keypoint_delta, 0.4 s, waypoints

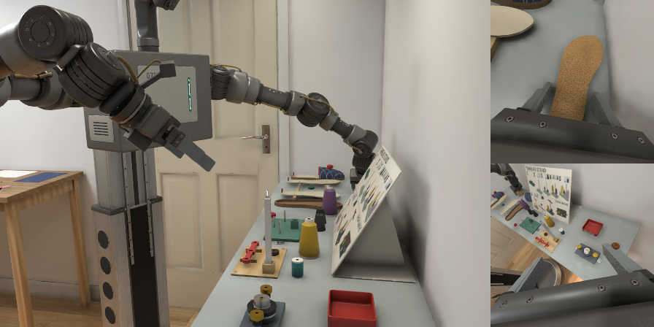R -97 119 726, 62 67 41, 51 5 -86, 110. L 492 448 1731, 21 74 64, 95 0 -31, 76. Base. Camera 464, -1 18 98, 100 3 0

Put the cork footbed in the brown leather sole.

R500500500 L500499501477502506523501491 B500500500
